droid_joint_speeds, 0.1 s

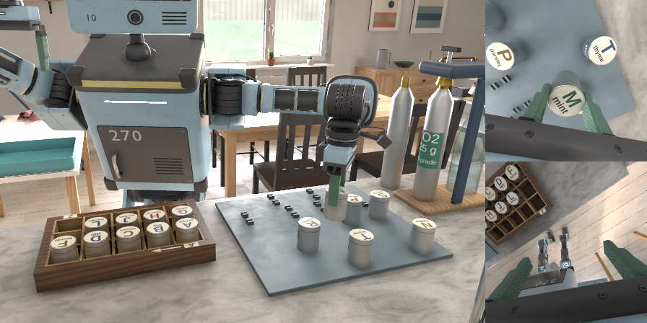R joints 155 42 -81 104 -47 115 -105, 344 -198 390, 0 0 -100, 0 -100 0, 110. L joints 113 82 -78 101 92 -102 -94, 425 510 131, 0 0 -100, 92 -39 0, 46. Torso joints 435. Base. Camera 1223 327 505, -94 -3 -35, -3 100 1

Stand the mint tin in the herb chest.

[0.00, -0.01, 0.00, 0.00, 0.00, 0.00, 0.01, 0.00, -0.01, -0.30, 0.13, 0.36, 0.12, -0.09, 0.67, 0.67, 0.000, 0.000, 0.000, 0.00]
